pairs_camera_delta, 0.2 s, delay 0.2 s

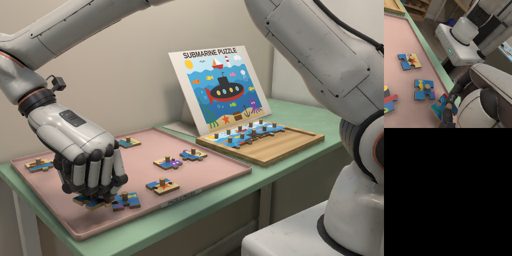R -189 137 675, 0 96 29, 96 9 -27, 0, tips 24 51 153, 26 80 156, 9 63 90, -14 59 80, -31 59 73. Base. Camera 374, -1 -95 -30

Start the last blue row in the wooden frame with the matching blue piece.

position x=+69 y=-40 z=+58 rotation rx=+0.5 ry=-14.5 rz=-4.9 grip=+1 thumb thumb_x=+1 thumb_y=+4 thumb_z=-1 index index_x=+1 index_y=-5 index_z=-2 middle middle_x=+0 middle_y=+1 middle_z=-1 ring ring_x=-1 ring_y=+3 ring_z=-1 little little_x=+0 little_y=+0 little_z=-1 | base forward=+0 left=+0 turn_left=+0.0
